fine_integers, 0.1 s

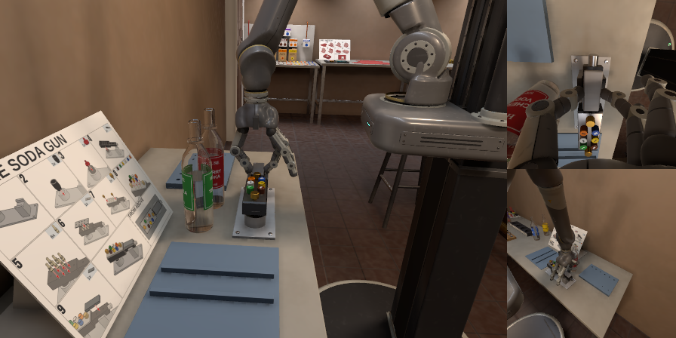R 429 28 101, -4 -1 -100, -99 -12 4, 26, tips 0 -24 176, 30 94 176, 0 25 178, -30 96 176. Base. Camera 298 879 451, 15 -91 -39, -98 -17 2
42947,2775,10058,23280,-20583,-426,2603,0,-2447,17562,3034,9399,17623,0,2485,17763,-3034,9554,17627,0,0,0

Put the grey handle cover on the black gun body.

42936,2787,9736,23291,-20590,-421,1103,0,-987,17073,3034,9407,17616,0,367,17015,-3034,9544,17634,2,0,5
